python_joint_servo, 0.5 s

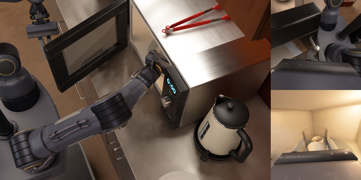R joints 2 53 18 92 154 41 -16, 696 5 1065, 86 51 0, 51 -86 0, 66. L joints -1 -18 1 127 20 78 -103, 224 129 1109, -13 -62 -77, -98 20 0, 12. Torso joints 523. Camera 208 -707 2054, 23 50 -84, 91 -40 1
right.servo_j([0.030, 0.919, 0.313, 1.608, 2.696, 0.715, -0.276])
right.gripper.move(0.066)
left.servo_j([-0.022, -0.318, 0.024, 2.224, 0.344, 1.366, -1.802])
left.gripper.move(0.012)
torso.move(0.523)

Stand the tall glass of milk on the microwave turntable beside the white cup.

right.servo_j([0.025, 0.944, 0.305, 1.589, 2.703, 0.724, -0.282])
right.gripper.move(0.104)
left.servo_j([-0.022, -0.323, 0.029, 2.229, 0.342, 1.367, -1.795])
left.gripper.move(0.000)
